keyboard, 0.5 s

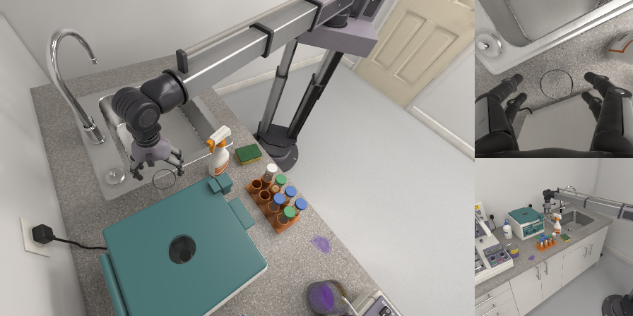R -169 580 328, 1 100 0, 98 -1 18, 97, tips 18 -57 147, 18 57 147, -18 57 147, -18 -56 147. Camera 1622, 9 83 55, 99 -11 0

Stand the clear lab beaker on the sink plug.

> d4 f1 s8
